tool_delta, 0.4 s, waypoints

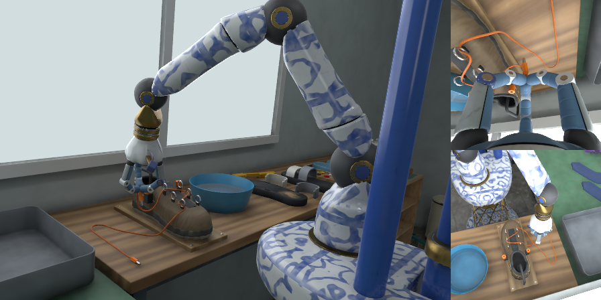R -187 312 913, -10 98 19, -99 -12 11, 0, tips 0 -8 133, 7 5 133, -6 3 132. Base. Camera 431, 2 20 98, 100 -9 0

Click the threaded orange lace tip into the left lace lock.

R450539469494493491500t500506496i491494494m506497495 B500500500
